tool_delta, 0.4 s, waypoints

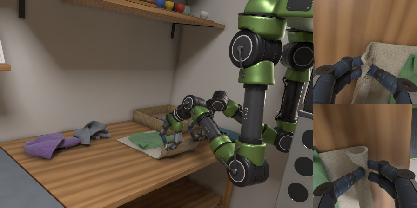R 250 458 1298, -9 99 8, 69 12 -72, 1, tips 0 -7 142, 12 11 145, -12 11 145. L 114 465 1166, -8 99 7, -78 -11 61, 1, tips 0 9 142, 12 -9 144, -12 -10 144. Base. Camera 533, 3 23 97, 99 -13 0

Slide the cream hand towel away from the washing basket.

R490349420510499498499t500512494i500488495m500489495 L490636426490499497499t500487494i500511495m500511496 B500500500
